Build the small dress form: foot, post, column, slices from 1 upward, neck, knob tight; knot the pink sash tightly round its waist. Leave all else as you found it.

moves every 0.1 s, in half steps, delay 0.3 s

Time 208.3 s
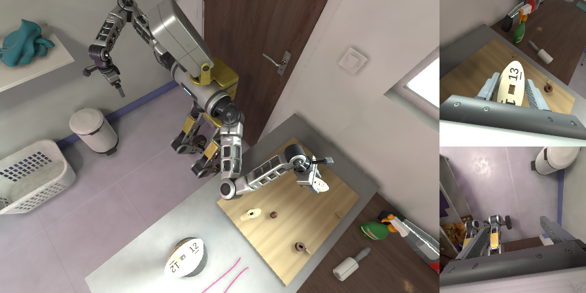C563 R384720437500600500434500575110e401659507 L609697306564571470456501410055e522705307

L394442439498552499500e406396526
L390444448500552500500e414406537
L386446451500552500500e422412548
L385444452499552502500e428410557
L383444456499552502500e440420559
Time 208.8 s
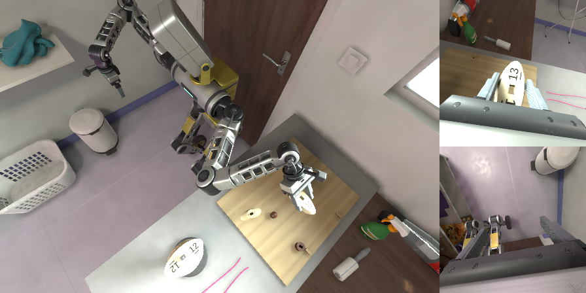C563 R384720437500600500434500575110e401659507 L586683288544571444421500438055e503683309

L385444457500552500500e454428559
L385446457500552500500e465436559
L385444457500552500500e475438557
L384446459500552500500e487442552
L384446459499552502500e496442547
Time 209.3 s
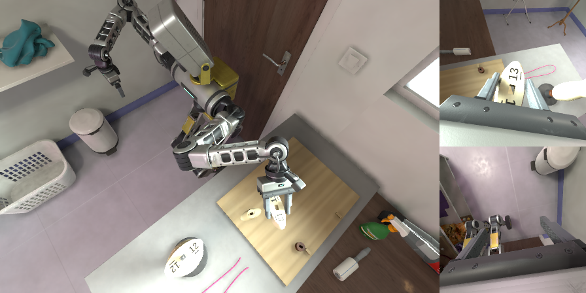C563 R384720437500600500434500575110e401659507 L552666274509571430401500488055e483658327

L383446460499552502500
L384448459499552502500e517458524
L383462451499548502500e521464515
L387476444499542502500
L392496435499534502500
